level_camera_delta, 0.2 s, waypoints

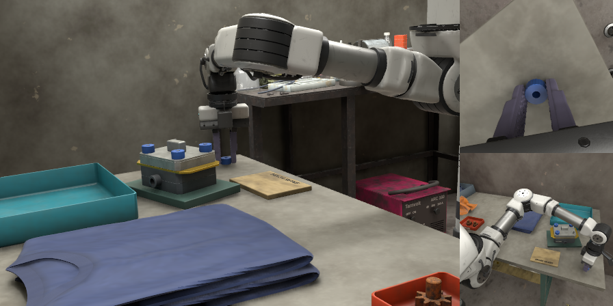R -26 309 1336, 0 100 0, 100 0 9, 24. Base. Camera 328, -1 22 98, 100 6 0

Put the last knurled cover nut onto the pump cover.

R500476500500481500476 B500500500
